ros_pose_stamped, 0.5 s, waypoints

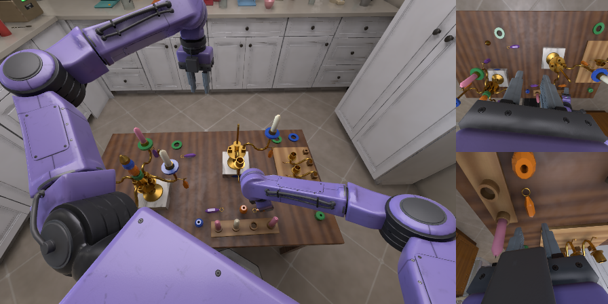R 395 12 83, 22 -30 -93, 79 61 -1, 37. L 521 362 404, -1 0 -100, 34 -94 0, 35. Base. Head 29 54. Camera 115 35 753, 51 28 -81, 48 -88 0
right_pose: {position: {x: 0.3949, y: 0.0125, z: 0.0833}, orientation: {x: 0.433, y: 0.881, z: -0.087, w: 0.169}}
right_gripper: {position: 0.0369}
left_pose: {position: {x: 0.5215, y: 0.3620, z: 0.4043}, orientation: {x: 0.985, y: 0.172, z: -0.004, w: 0.002}}
left_gripper: {position: 0.0353}
base: {forward: 0.0000, left: 0.0000, turn_left: 0.000}
head: {pan: 0.498, tilt: 0.948}

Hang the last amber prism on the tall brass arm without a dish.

right_pose: {position: {x: 0.3958, y: 0.0118, z: 0.0184}, orientation: {x: 0.434, y: 0.879, z: -0.085, w: 0.179}}
left_pose: {position: {x: 0.5213, y: 0.3619, z: 0.4045}, orientation: {x: 0.985, y: 0.172, z: -0.004, w: 0.002}}
head: {pan: 0.497, tilt: 0.948}
